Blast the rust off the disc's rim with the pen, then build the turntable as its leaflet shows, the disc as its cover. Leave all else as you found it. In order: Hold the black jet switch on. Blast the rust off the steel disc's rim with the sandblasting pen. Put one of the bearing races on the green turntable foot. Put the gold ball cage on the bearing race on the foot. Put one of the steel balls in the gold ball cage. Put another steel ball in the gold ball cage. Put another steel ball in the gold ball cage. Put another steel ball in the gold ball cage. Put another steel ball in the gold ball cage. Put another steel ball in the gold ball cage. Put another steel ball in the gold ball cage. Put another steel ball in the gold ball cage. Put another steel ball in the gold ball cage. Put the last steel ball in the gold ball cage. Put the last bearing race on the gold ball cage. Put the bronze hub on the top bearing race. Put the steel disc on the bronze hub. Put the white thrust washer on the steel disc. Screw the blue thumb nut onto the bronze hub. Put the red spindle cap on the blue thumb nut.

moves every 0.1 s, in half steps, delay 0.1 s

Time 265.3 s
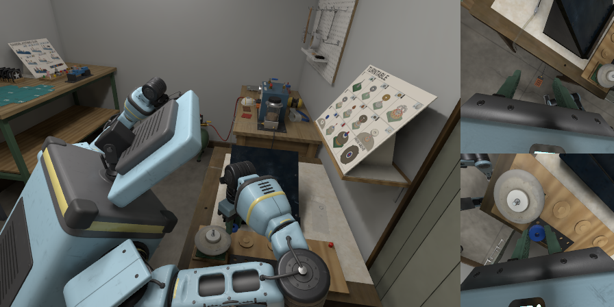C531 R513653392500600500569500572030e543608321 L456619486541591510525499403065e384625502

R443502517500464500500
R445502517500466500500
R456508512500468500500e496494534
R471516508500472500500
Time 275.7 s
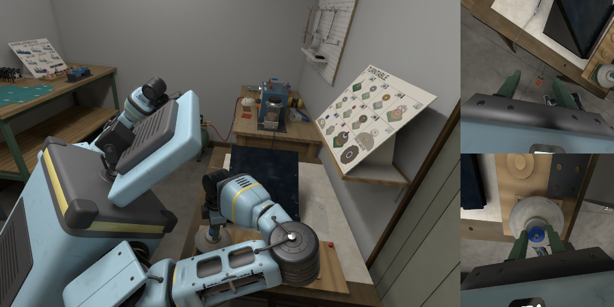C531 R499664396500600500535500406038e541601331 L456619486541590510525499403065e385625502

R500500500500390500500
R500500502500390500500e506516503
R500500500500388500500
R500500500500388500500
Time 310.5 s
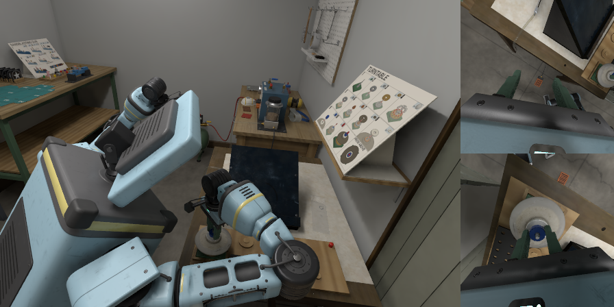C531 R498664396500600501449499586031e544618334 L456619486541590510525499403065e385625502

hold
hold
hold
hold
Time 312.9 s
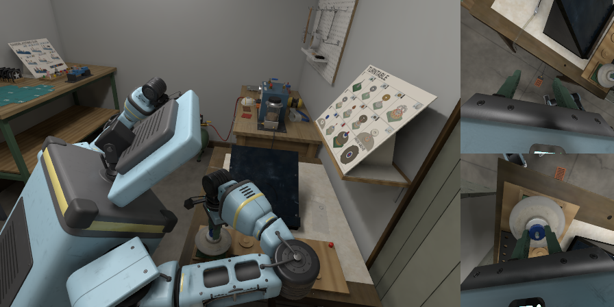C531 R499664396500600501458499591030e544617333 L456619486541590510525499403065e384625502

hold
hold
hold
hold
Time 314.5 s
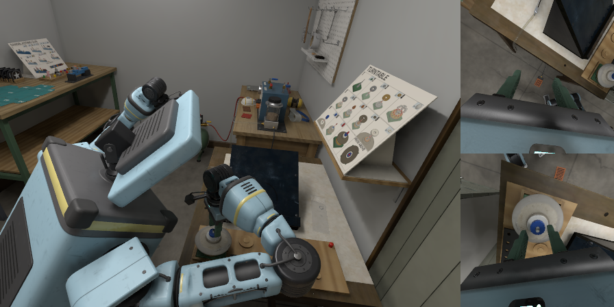C531 R500659396500600501460499592040e544615333 L456619486541590510525499403065e384625502

R542484504503532504500
R548502502503536506500e504504466
R550508505505538507500e503506464
R550506507505538505500
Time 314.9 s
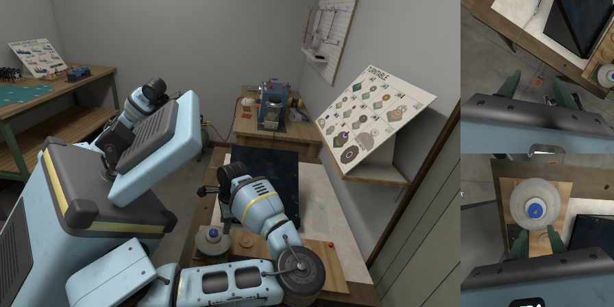C531 R509656397496600503483496599040e544614327 L456619486541591510525499403065e384625502

R548506504505538505500
R548508504505538505500
R548508504503536504500
R550508505503536504497
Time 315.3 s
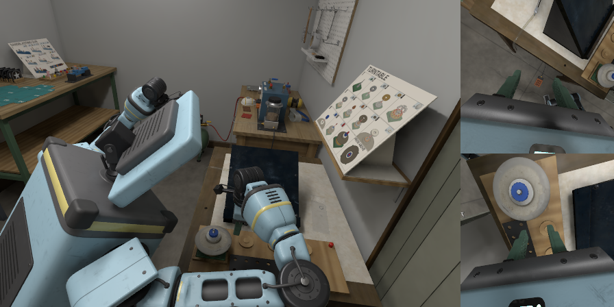C531 R519658398494599509512492599040e545616321 L456619486541590510525499403065e385625502

R550508505505538505500
R550506505505538505500
R548506504505536505500e499500480
R550506505505536505500
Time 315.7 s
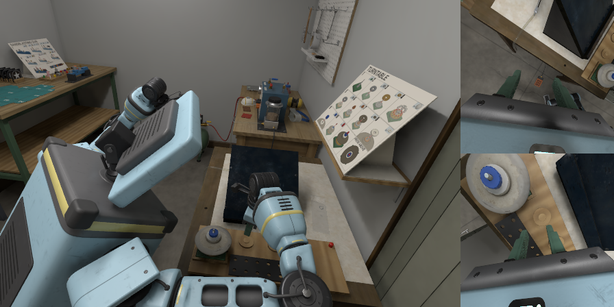C531 R529659399493599513536490593037e545619316 L456619486541590510525499403065e385625502

R550506505503538504500
R550508505503538504500
R550508505505536505500
R550506505505536505500
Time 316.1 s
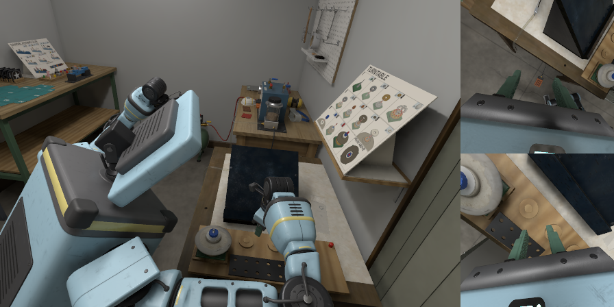C531 R541661400494598519563489577037e545619314 L456619486541590510525499403065e384625502

R550506505505538505500
R550506505505538505500
R550508505503538504500
R550506505503536504497
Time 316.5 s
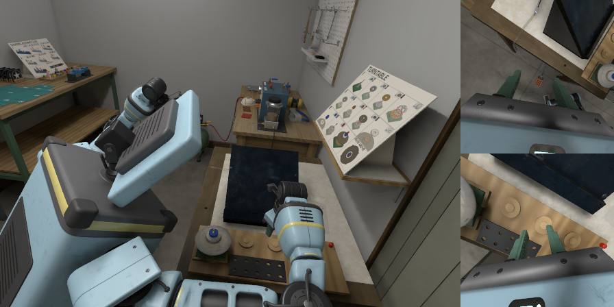C531 R551662401496597524582489556037e545621312 L456619486541590510525499403065e384625502

R550506505505536505500e500498498
R550506505505538505500
R550506505505538505500
R550506505505536505500
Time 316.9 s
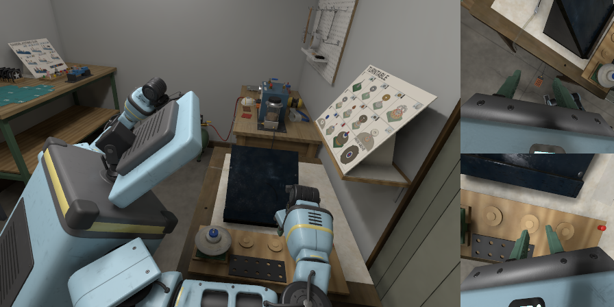C531 R562663402499596528595492530034e545621312 L456619486541591510525499403065e385625502

R552508503503536504500
R552506503503538504500
R550506505505538505500
R552508505505536505500
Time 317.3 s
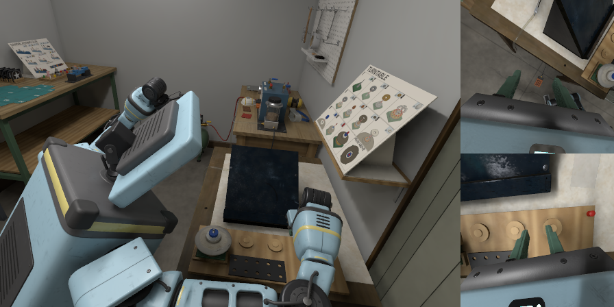C531 R573665403504595531600495503034e545623314 L456619486541590510525499403065e385625502

R560510504505536505500
R572514506503536504500e501500526
R590520506504528503500e502500545
R600522507502520500500
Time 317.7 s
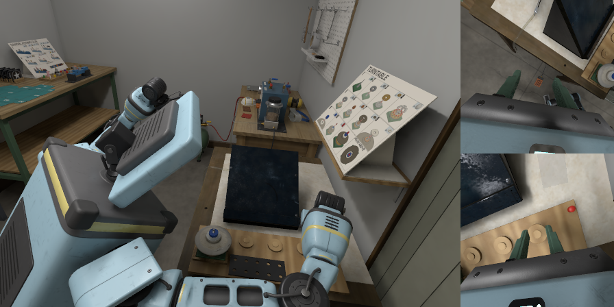C531 R588667404508594532597499477034e546624318 L456619486541590510525499403065e385625502

R594524506
R574520506
R550516503500500500500
R528508502
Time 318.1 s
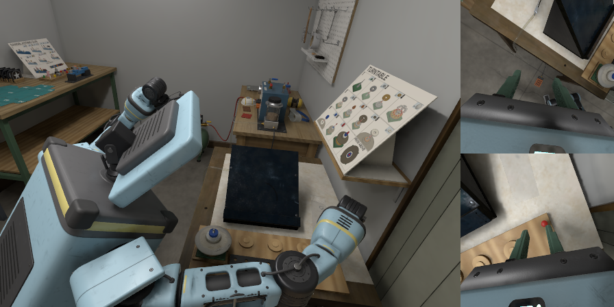C531 R606672406510594532595500470034e545625332 L456619486541591510525499403065e385625502

R512504502500500498500
R504500501
hold
hold
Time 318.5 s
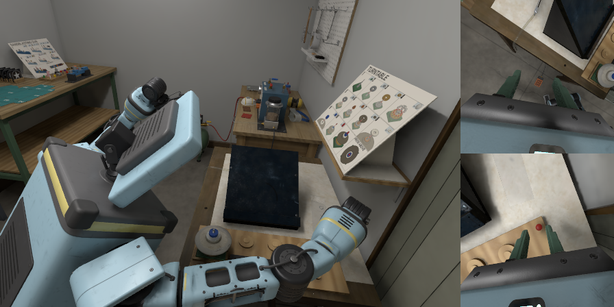C531 R608673406510594533595500470034e544626337 L456619486541590510525499403065e385625502

hold
hold
R500504500
hold
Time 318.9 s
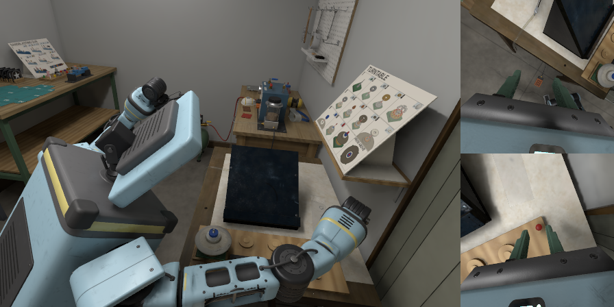C531 R608673406510594533595500470034e544626337 L456619486541590510525499403065e385625502

hold
hold
hold
hold
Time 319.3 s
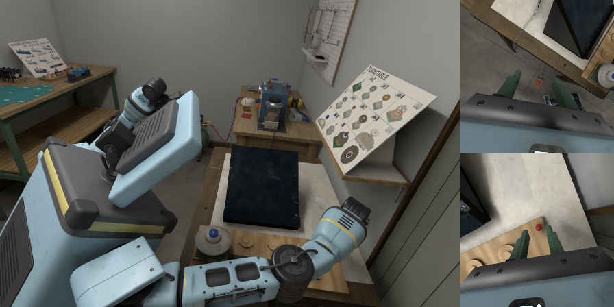C531 R608673406510594533595500470034e544626337 L456619486541590510525499403065e385625502

hold
hold
hold
R502510502
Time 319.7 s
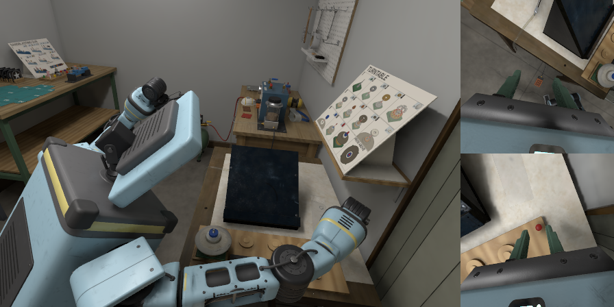C531 R608673406510594533595500470034e544626337 L456619486541590510525499403065e385625502

R503522504
R505534507
R505538505
R502532502
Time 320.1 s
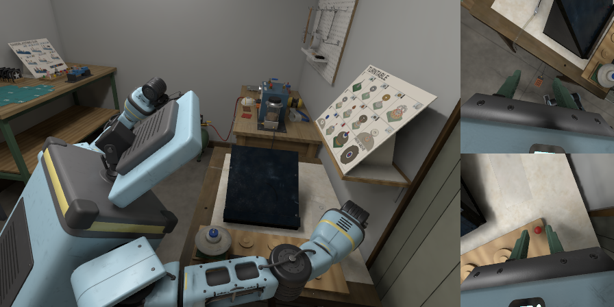C531 R609678407510594533595500470034e544628339 L456619486541590510525499403065e385625502

R502522500
R500510500
hold
R500502500
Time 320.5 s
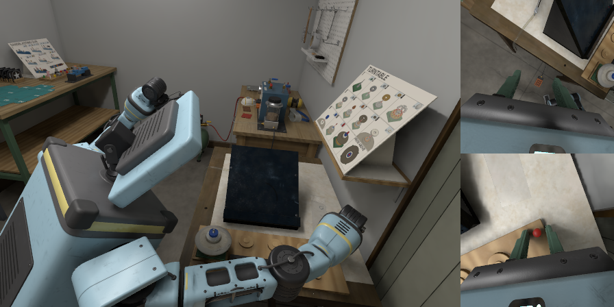C531 R609682407510594533595500470034e544631340 L456619486541590510525499403065e385625502

R500502500500500500474
hold
hold
hold
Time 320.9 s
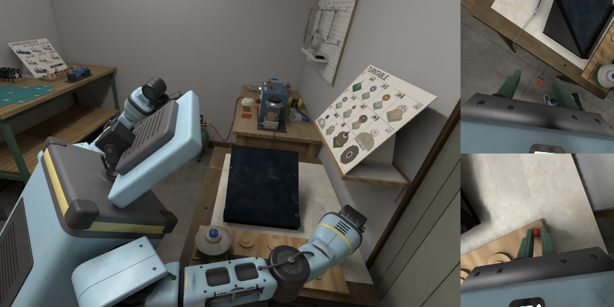C531 R609682407510594533595500470015e544631340 L456619486541590510525499403065e385625502

R502500500
R500486500
R496470499500502500500
R478460499500506500500
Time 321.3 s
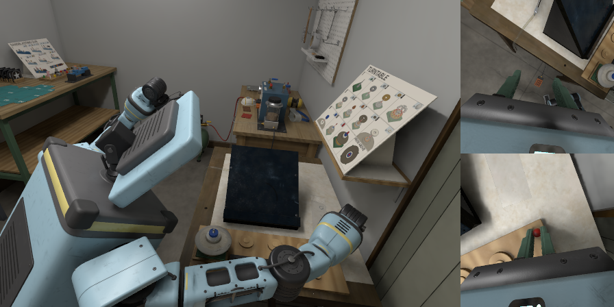C531 R609681407510594533595500470015e544630340 L456619486541591510525499403065e385625502

R456460496500510500500e512476439
R438464494500512500500e510474427
R424466494502516502500
R412466492500518502500
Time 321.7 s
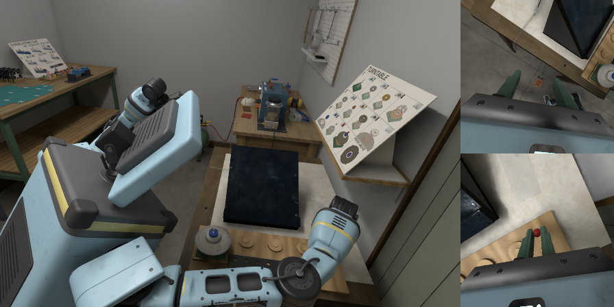C531 R599672406513594532593499462015e545626329 L456619486541590510525499403065e385625502

R406464492500520502500
R404462491500520502500
R404462493500520502500e495476461
R402462493500520500500e496472473
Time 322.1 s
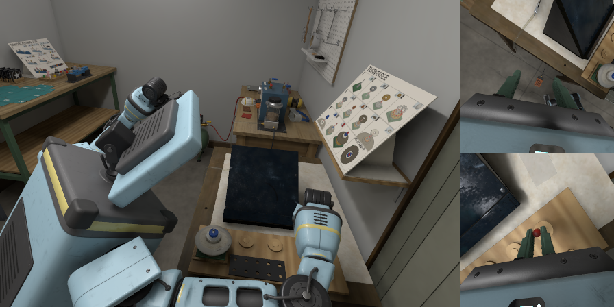C531 R579664404518594530586500449015e545622316 L456619486541590510525499403065e385625502

R402464491500522500500
R400466493500522502500
R400470493500520502500
R398474492500520502500
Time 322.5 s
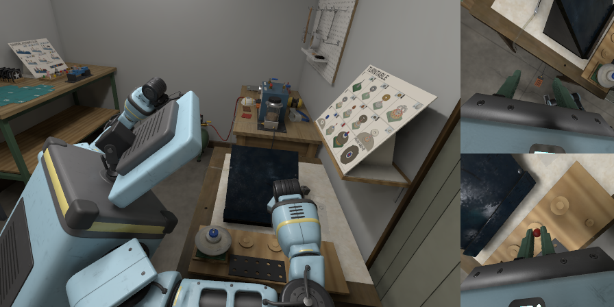C531 R558657402522594527577500436015e544617311 L456619486541590510525499403065e385625502

R398480492500522502500e498476516
R396484492498522502500e499474522
R396490492498520500500e498470530
R396496492500520500500
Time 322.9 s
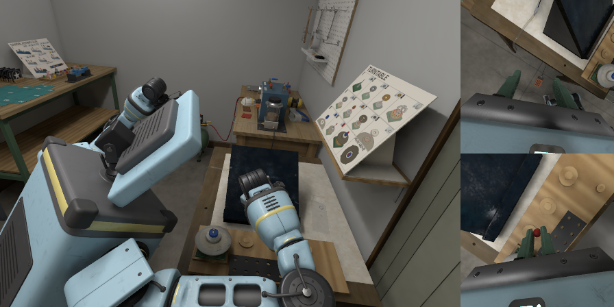C531 R536653400526594523566500425015e544612313 L456619486541591510525499403065e384625502

R396498492500520502500
R394500492500520502500
R396500492500520502500
R406502492500520500500e487470569
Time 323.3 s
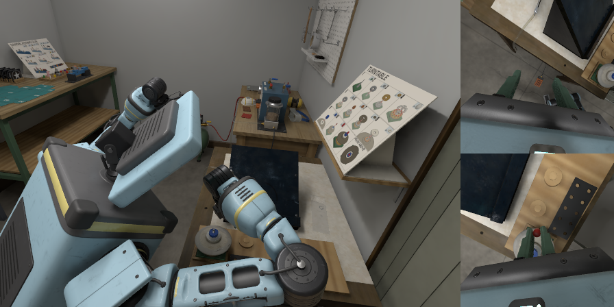C531 R513653398529594519554500416015e543607323 L456619486541591510525499403065e385625502

R424510492500518500500e484472562
R448516495500514502500
R474518499500510502500
R492516499500506502500
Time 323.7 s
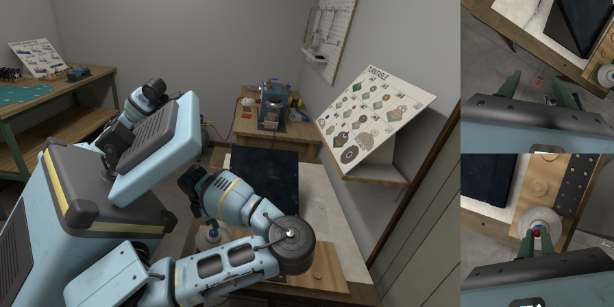C531 R499655396531594515544500410015e540602336 L456619486541590510525499403065e385625502

hold
R502502500500502500500
hold
hold
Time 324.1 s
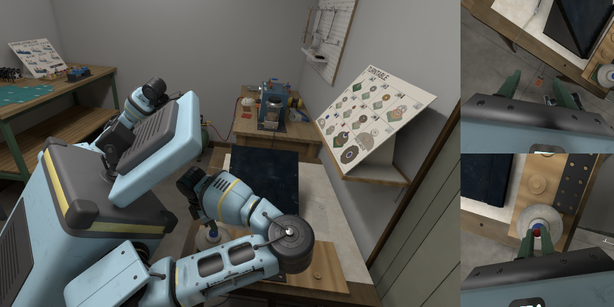C531 R499657396531594514542500409015e540602338 L456619486541590510525499403065e385625502

R500500500
hold
hold
hold
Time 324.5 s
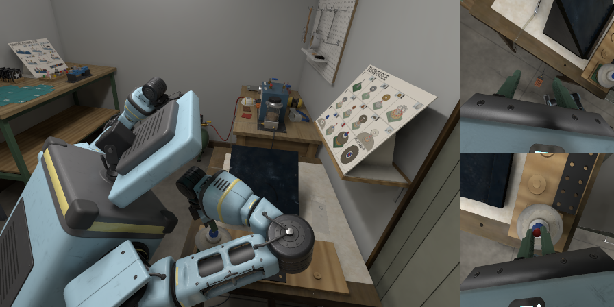C531 R499657396531594514541500409015e540602338 L456619486541590510525499403065e385625502

hold
hold
hold
hold
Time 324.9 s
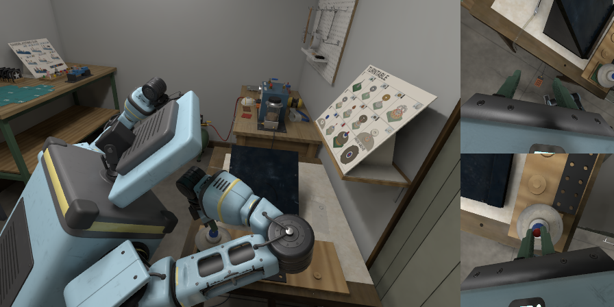C531 R499657396531594514541500409015e540602338 L456619486541590510525499403065e385625502

hold
hold
hold
hold
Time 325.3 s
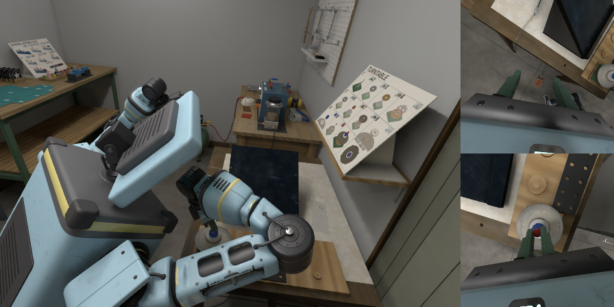C531 R499657396531594514541500409015e540602338 L456619486541590510525499403065e385625502

hold
hold
hold
hold
